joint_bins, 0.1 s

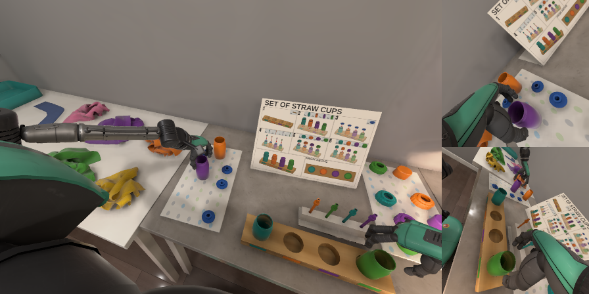R joints 88 80 -114 112 110 -36 -54, 386 -255 128, 3 0 -100, 38 92 1, 65, tips 15 7 125, 24 87 126, 7 86 125, -10 40 66, -21 39 60. L joints 58 77 -84 108 49 -36 42, 462 329 100, 0 0 -100, -99 14 0, 65, tips 15 -8 125, 24 -88 126, 6 -88 125, -10 -40 66, -21 -39 59. Torso joints 391. Base. Head 28 42. Camera 80 39 615, 64 34 -68, 46 -89 -1

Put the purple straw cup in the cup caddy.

128 128 128 128 128 128 128 172 128 128 128 128 128 128 128 128 128 128 128 128 128 128 128 126 127 127 126 125 130 130 171 128 132 128 128 128 128 129 126 128 128 128 129 127 128 128 128 128 128 128 128 128
